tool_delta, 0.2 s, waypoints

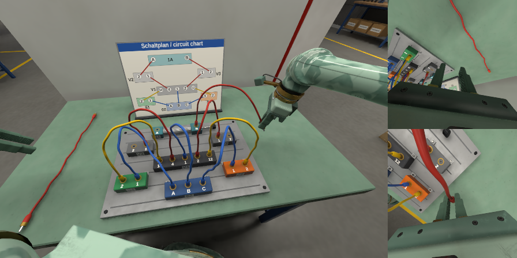R 247 354 352, -14 99 7, 41 -1 91, 13. L -464 316 230, 31 90 31, -69 -1 72, 34. Base. Head 12 47. Camera 495, 0 74 68, 100 0 0

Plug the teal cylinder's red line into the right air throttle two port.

R531493499501519499487 L500500500 B500500500 E500500
